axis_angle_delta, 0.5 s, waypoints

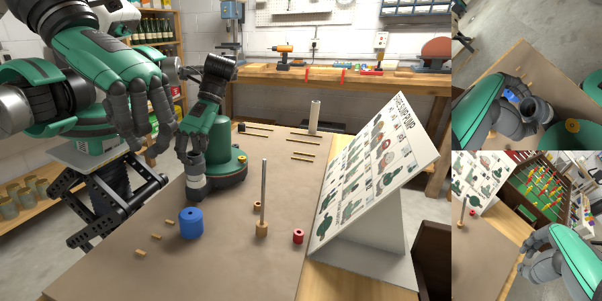R 539 -353 1125, 0 0 -100, 100 8 0, 16, tips 15 32 124, 24 63 125, 6 62 125, -10 40 66, -22 39 59. L 434 -82 965, -5 10 -99, 17 98 9, 44, tips 13 -18 124, 24 -78 126, 6 -77 125, -10 -40 63, -22 -39 56. Base. Camera 757 -577 1254, -38 81 -43, 91 41 -3

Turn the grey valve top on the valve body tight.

right position: 0.0 -0.1 0.0; gripper: 1.6; thumb: 0.0 0.0 0.0; index: 0.0 0.0 0.0; middle: 0.0 0.0 0.0; ring: 0.0 0.0 0.0; little: 0.1 0.0 -0.1
left position: 0.1 -0.1 0.0; rotation: 0.00 0.00 1.00 61.7; gripper: 4.7; thumb: 0.1 0.2 0.0; index: 0.0 0.0 -0.1; middle: 0.0 -0.2 0.0; ring: 0.0 0.0 0.3; little: 0.0 0.0 0.2
base: 0.0 0.0 0.0
